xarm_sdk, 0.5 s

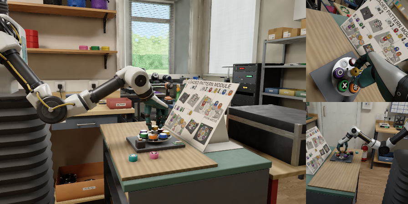R 568 -274 89, 0 -2 -100, 91 41 -1, 31, tips 15 24 124, 24 70 125, 6 70 125, -10 41 64, -22 40 58. Base. Camera 260 -1112 317, 33 93 -14, 94 -34 1
arm.set_servo_cartesian([568.0, -274.3, 89.3, -179.4, 0.7, 114.1])
arm.set_gripper_position(276)
arm.move_thumb(14.7, 23.6, 124.3)
arm.move_index(23.8, 69.9, 125.3)
arm.move_middle(6.0, 69.7, 125.2)
arm.move_ring(-10.3, 41.1, 64.3)
arm.move_little(-21.9, 39.8, 58.2)
base.move(0.0, 0.0, 0.0)

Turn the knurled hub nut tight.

arm.set_servo_cartesian([569.3, -274.1, 90.1, -179.5, -0.1, 169.2])
arm.set_gripper_position(181)
arm.move_thumb(14.9, 25.8, 124.5)
arm.move_index(23.9, 65.2, 125.5)
arm.move_middle(6.0, 60.7, 125.3)
arm.move_ring(-10.3, 40.5, 66.5)
arm.move_little(-21.0, 39.1, 59.5)
base.move(-0.1, 0.0, 0.0)
